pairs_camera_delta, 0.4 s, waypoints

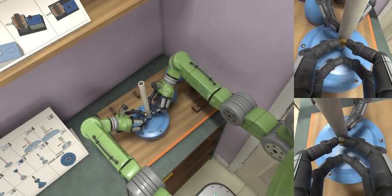R 33 59 959, -43 85 30, -56 -51 65, 7, tips 18 -14 145, 18 9 145, -18 4 145, -18 -6 145. L -14 95 946, 79 -8 61, 56 50 -66, 6, tips 18 11 146, 18 -11 146, -18 -4 145, -18 5 144. Base. Camera 1786, -12 -56 -82

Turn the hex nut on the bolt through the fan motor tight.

R: position x=+2 y=+1 z=-4 rotation rx=-10.3 ry=+7.2 rz=-3.5 grip=-7 thumb thumb_x=+0 thumb_y=+26 thumb_z=-15 index index_x=+0 index_y=-39 index_z=-28 middle middle_x=+0 middle_y=-37 middle_z=-29 ring ring_x=+0 ring_y=+37 ring_z=-28 | L: position x=-1 y=+0 z=+0 rotation rx=+0.1 ry=-0.1 rz=-0.1 grip=-6 thumb thumb_x=-1 thumb_y=-28 thumb_z=-17 index index_x=+2 index_y=+41 index_z=-29 middle middle_x=+0 middle_y=+36 middle_z=-28 ring ring_x=+0 ring_y=-36 ring_z=-27 | base forward=+0 left=+0 turn_left=+0.0
